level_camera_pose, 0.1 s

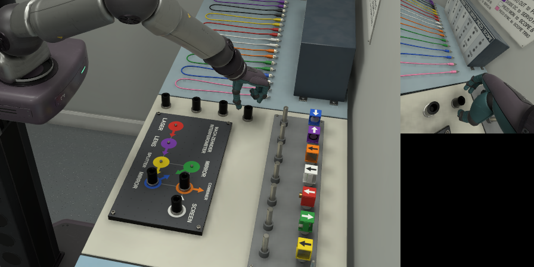R 136 851 1164, 2 100 1, 85 -3 53, 48, tips 15 16 124, 24 79 125, 7 78 125, -10 40 66, -22 39 59. Base. Camera 915, 0 64 77, 100 0 0
R534713541502600501585497553048t500500500i500500500m500500500r500500500l500500500 B500500500

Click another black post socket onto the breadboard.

R534714541503600502584497554046t500502500i500498500m500498500
